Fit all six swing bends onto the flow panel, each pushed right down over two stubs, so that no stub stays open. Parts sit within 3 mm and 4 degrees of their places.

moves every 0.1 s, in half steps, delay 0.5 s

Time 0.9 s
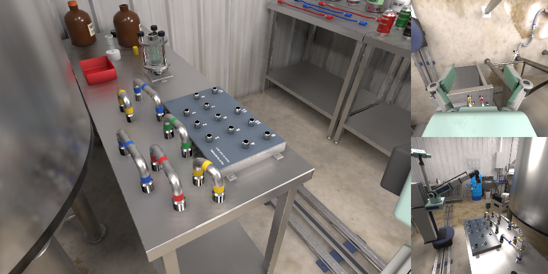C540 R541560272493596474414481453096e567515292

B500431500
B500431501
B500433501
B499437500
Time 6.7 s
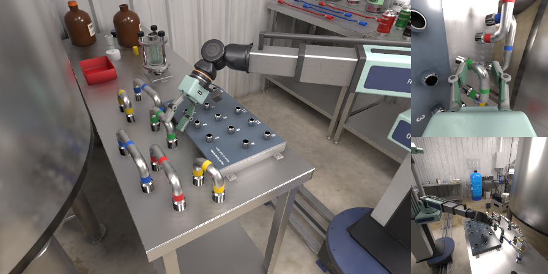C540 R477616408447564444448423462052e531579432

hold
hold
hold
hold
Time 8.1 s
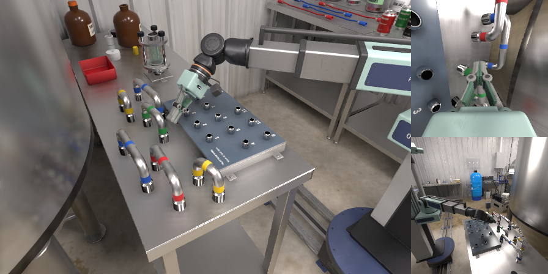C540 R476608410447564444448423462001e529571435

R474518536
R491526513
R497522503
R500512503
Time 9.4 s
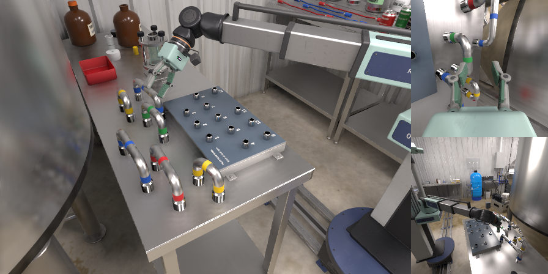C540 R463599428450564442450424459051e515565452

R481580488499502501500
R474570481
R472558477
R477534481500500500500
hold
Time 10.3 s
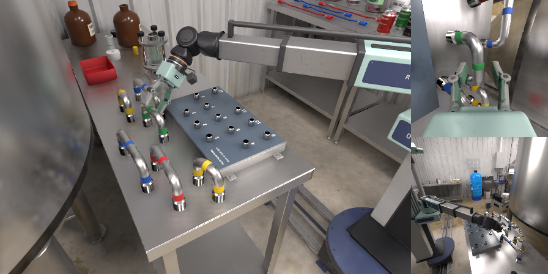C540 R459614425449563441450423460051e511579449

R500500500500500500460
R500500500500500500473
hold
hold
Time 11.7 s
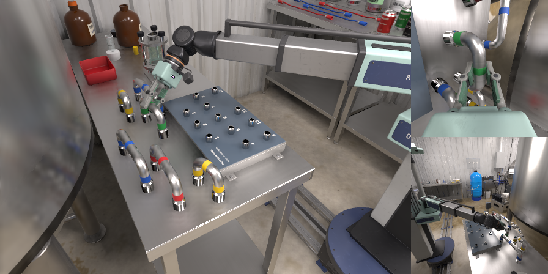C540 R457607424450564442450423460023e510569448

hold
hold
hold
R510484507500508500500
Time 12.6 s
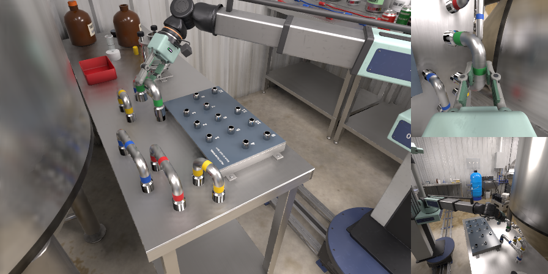C540 R457591424449563441450423460023e510557448

R558506543500552500500
R558508543500552500500
R558508546500552500500
R558506546500552500500
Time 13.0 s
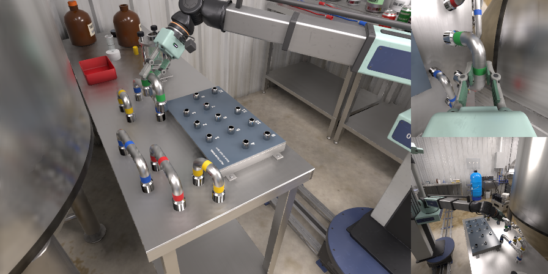C540 R462588428441564451444423469023e521555447

R560506548499554501500
R559508545500554500500
R559512545500552500500
R555518544500550500500
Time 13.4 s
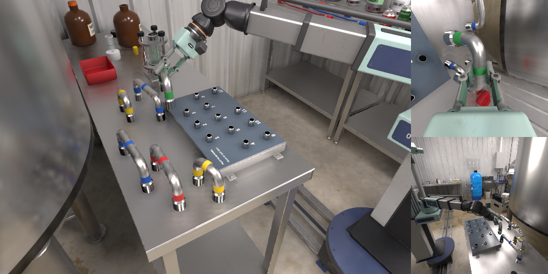C540 R471589435429564469437423486023e536557443

R543532533500538500500
R528542520500524500500
R513542509
R504532504500504500500
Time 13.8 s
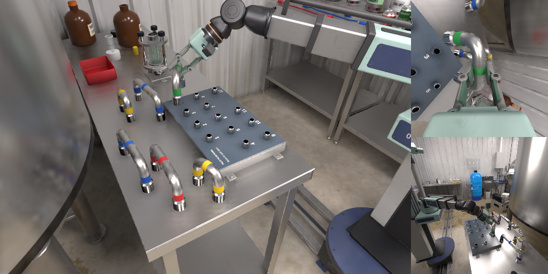C540 R481591442423564491436423505023e549558438

R501516501
hold
hold
R501500499
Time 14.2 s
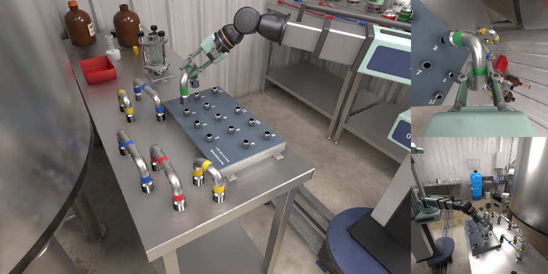C540 R487596447423564506438423517023e554563435

hold
hold
hold
R500510500
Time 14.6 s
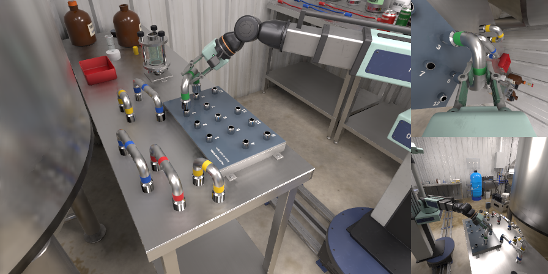C540 R487599448423564507438423518023e554565435

R503522500
R503532500
R503534500
R500534500
R501534499
R500524500
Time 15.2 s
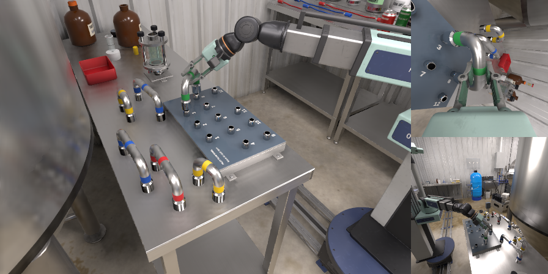C540 R487600447423564507438423518023e554566434

hold
hold
hold
R500506500500500500514
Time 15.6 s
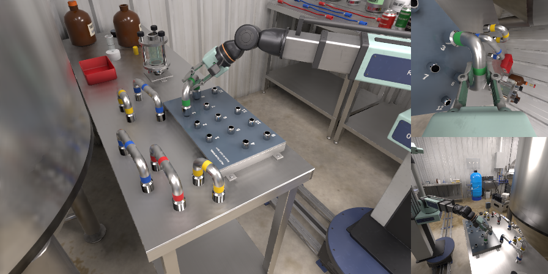C540 R488607447423563507438423518023e555571434

hold
R500506500
hold
hold
hold
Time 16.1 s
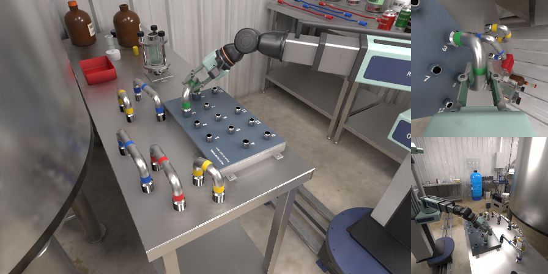C540 R488607447423563507439423518030e555572434

R520484494
R538466489
R553442484
R549426486500498497514
R511422500500488494500
R468426517501476490500
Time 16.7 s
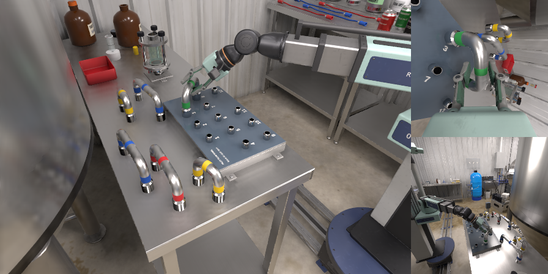C540 R488607447423563507439423518038e555572434

R430446531501464487500
R413466537501456487500
R409480538501452490500
R411488537500450492500
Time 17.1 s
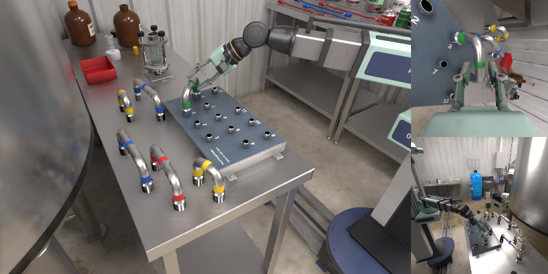C540 R495599445423564507438423517038e562564432

R413492537498448496500
R416492534497448497500
R418492535496448502500
R419492534496450504500
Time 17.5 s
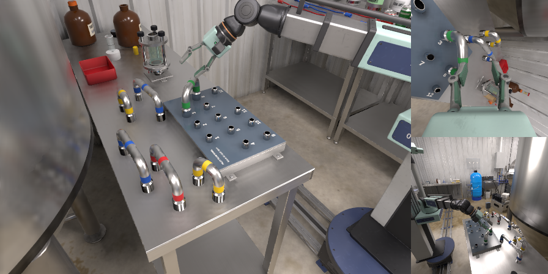C540 R485590449428569493431428505052e547555445

R420492532496450507500
R425496531495450509500
R432516529493454510500
R440542526493460510500
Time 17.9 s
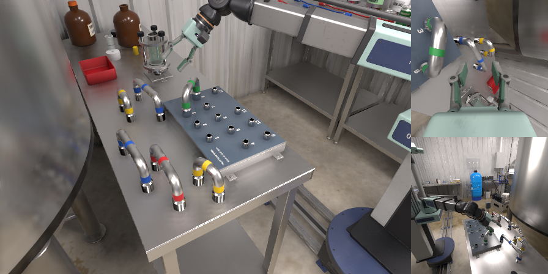C540 R470589456435570471431430484052e529553461

R458560518496472507500
R476562511497484506500
R492548503
R499532501
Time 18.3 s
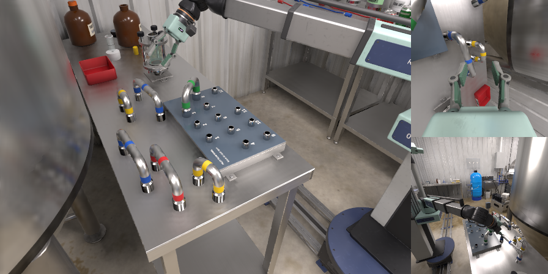C540 R459588460442568455439427469052e512553476

R500516500
hold
hold
hold
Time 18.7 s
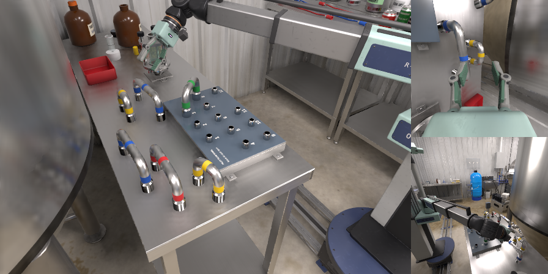C540 R453596463447564444447424462052e505563483

hold
R497524497
R494548495500498500500
R488572492
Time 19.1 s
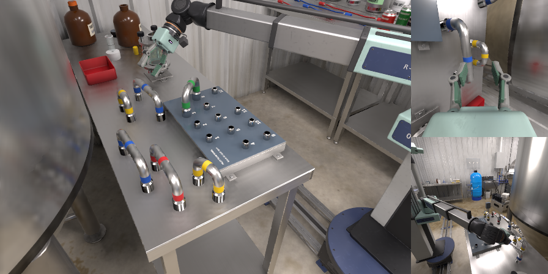C540 R453599463447564444448423462052e505565483

R484580488500496500500
R475572482
R471558478
R477534481
R487518488
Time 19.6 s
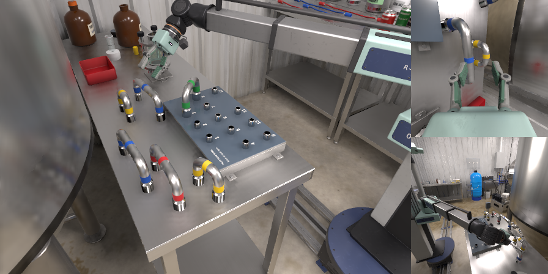C540 R452604463447564444448423462052e504570482

R496506496
R499502499501500499460
R500500500501500499460
R500500500500500500460
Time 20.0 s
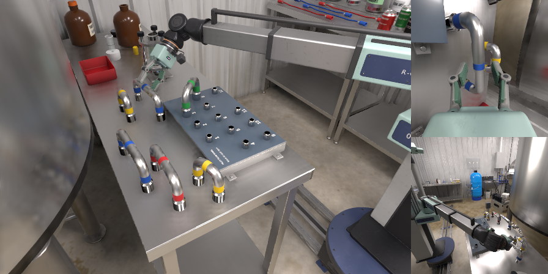C540 R448615460448564443449423461052e500579480

R500500500500500500460
R500500500500500500466
hold
hold
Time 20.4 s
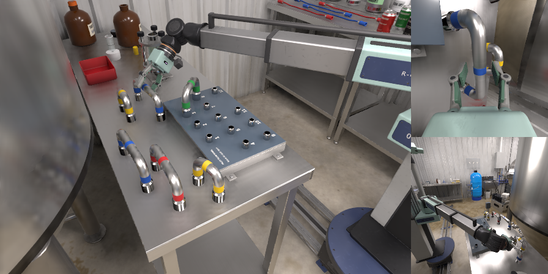C540 R447616459448564443448424461050e499579480

hold
hold
hold
R500476500
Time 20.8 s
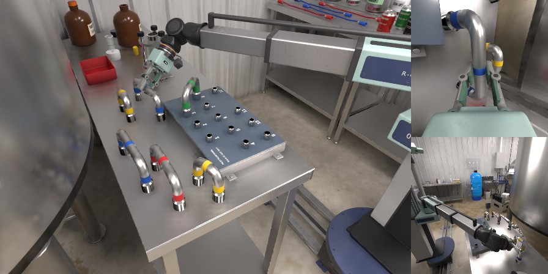C540 R447616459448564443448424461024e499579480

R500448500
R500410500
R500386500
R499370501
R500368500
R500378500
R500400500
R500434500
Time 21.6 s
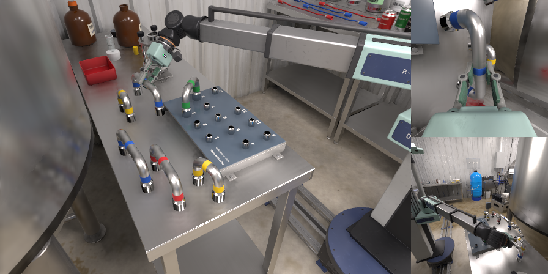C540 R447605459448564444448424461024e499570479

hold
hold
hold
hold
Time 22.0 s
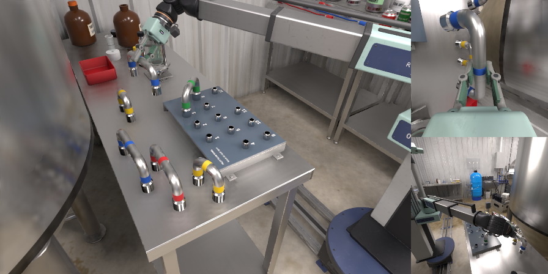C540 R447586459448564444448424461024e499553480

R526496486499498501500
R553494473500494500500
R588490453500490500500
R608488440500488500500
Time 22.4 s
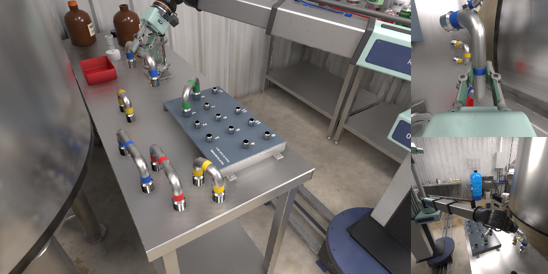C540 R447582459448564443448424461024e499549480

R621490432500486500500
R627490429500486500500
R629490429500484500500
R629488429500484500500
R629488429500484500500
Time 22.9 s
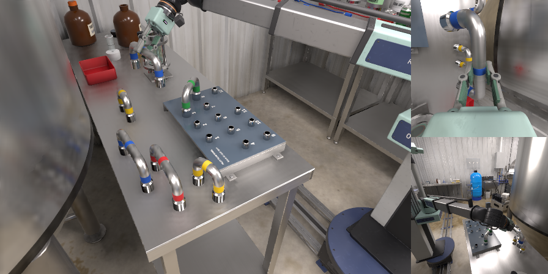C540 R455581455450564442450424459024e508548475

R628488428499484499500
R628490428499484499500
R628490428499484499500
R628492431500486500500
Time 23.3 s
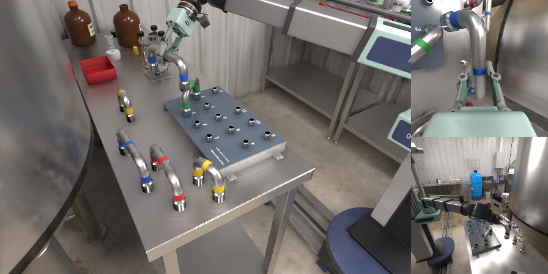C540 R478580442455564438453424455024e525548466

R628496431500486500500
R624516432500486500500
R614540437500486500500
R592572449499488499500
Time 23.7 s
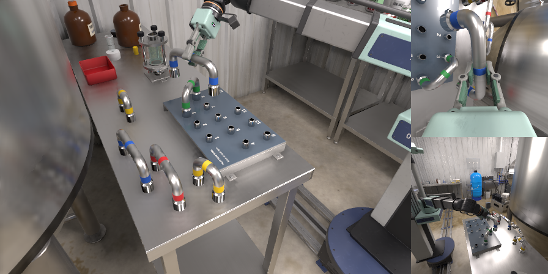C540 R495578432460564434457424452024e542547457

R568594462499492499500
R540594477500494500500
R521580489
R508554497
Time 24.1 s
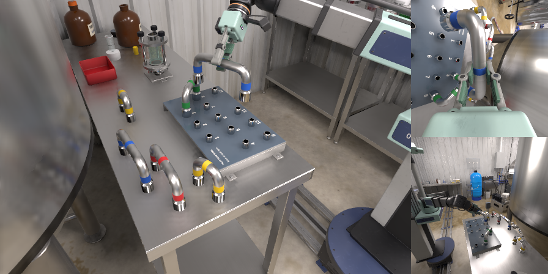C540 R515579421465564432460424449024e558549447

R503532500500500500500
R501516501
hold
hold
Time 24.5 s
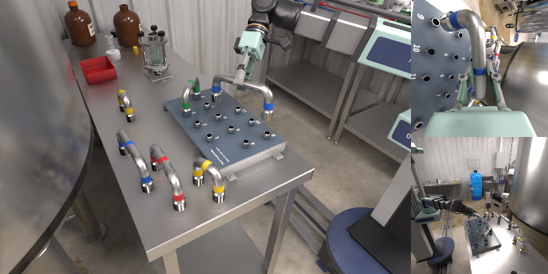C540 R525593415468564430463424447024e566561443

hold
R500510500
R500522500
R500532500
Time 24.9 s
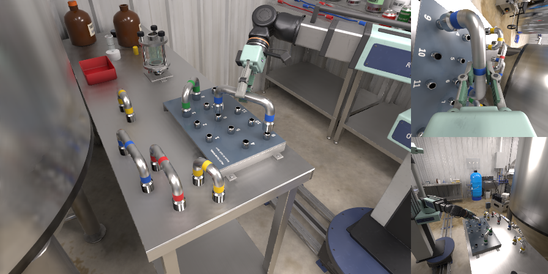C540 R526598415469564430463424447024e566565443

R501536501
R501536501
R501534501
R501524501
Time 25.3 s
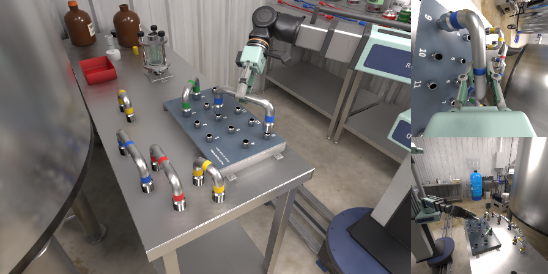C540 R526600415469564430463424447024e566566443

hold
hold
R500506500
hold
